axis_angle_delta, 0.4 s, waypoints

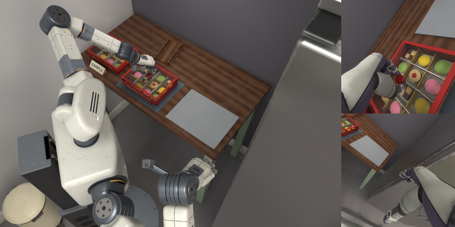R 320 -230 401, 0 0 -100, 82 57 0, 96, tips 15 -12 123, 21 106 124, 4 106 125, -13 107 122, -28 104 102. L 377 489 87, 0 0 -100, -100 -4 0, 10, tips 15 -30 124, 15 -65 125, 7 -45 63, -10 -42 56, -22 -41 51. Base. Camera 166 -507 1238, 17 52 -83, 94 -33 -1

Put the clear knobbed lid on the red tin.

right position: 0.0 0.0 0.0
left position: 0.0 0.0 -0.3; gripper: 0.0; thumb: 0.1 -1.5 -0.4; index: 0.2 1.5 -0.5; middle: 0.0 0.0 0.0; ring: 0.0 0.0 0.0; little: 0.1 0.1 0.1
base: 0.0 0.0 0.0
